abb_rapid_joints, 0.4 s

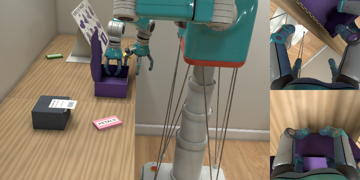R joints 77 25 -91 88 -103 67 126, 427 -47 828, 5 3 -100, -71 70 -1, 32, tips 0 -23 123, 22 0 123, 0 22 123, -22 0 123. L joints 92 16 -99 108 -108 60 117, 306 -38 868, 10 -13 -99, 99 2 10, 106, tips 0 61 123, 60 0 123, 0 -59 123, -60 0 123. Torso joints 481. Base. Camera 282 1343 1433, 2 -89 -45, -100 -5 6
T_ROB_R: MoveAbsJ [77.3,25.3,-91.4,88.5,-103.0,67.5,126.0], vmax, fine, tool0;
T_ROB_R: g_MoveTo 31.6;
T_ROB_R: Set_thumb [0.0,-22.6,123.0];
T_ROB_R: Set_index [21.9,0.0,122.8];
T_ROB_R: Set_middle [0.0,22.4,123.5];
T_ROB_R: Set_ring [-22.5,0.0,123.4];
T_ROB_L: MoveAbsJ [91.6,15.7,-99.5,107.9,-107.8,60.1,116.5], vmax, fine, tool0;
T_ROB_L: g_MoveTo 106.3;
T_ROB_L: Set_thumb [0.0,60.5,122.7];
T_ROB_L: Set_index [59.6,0.0,123.1];
T_ROB_L: Set_middle [0.0,-59.2,122.8];
T_ROB_L: Set_ring [-60.1,0.0,122.8];
Set_torso [480.7];
Set_base [0.0,0.0,0.0];

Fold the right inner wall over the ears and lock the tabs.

T_ROB_R: MoveAbsJ [77.4,25.3,-91.4,88.7,-103.0,67.5,126.1], vmax, fine, tool0;
T_ROB_R: g_MoveTo 31.2;
T_ROB_R: Set_thumb [0.0,-22.8,122.4];
T_ROB_R: Set_index [22.3,0.0,122.6];
T_ROB_R: Set_middle [0.0,22.0,123.5];
T_ROB_R: Set_ring [-22.0,0.0,123.5];
T_ROB_L: MoveAbsJ [91.5,17.0,-97.1,106.1,-99.1,60.8,109.8], vmax, fine, tool0;
T_ROB_L: g_MoveTo 86.7;
T_ROB_L: Set_thumb [0.0,40.5,125.7];
T_ROB_L: Set_index [59.7,0.0,123.0];
T_ROB_L: Set_middle [0.0,-59.5,122.7];
T_ROB_L: Set_ring [-60.3,0.0,123.0];
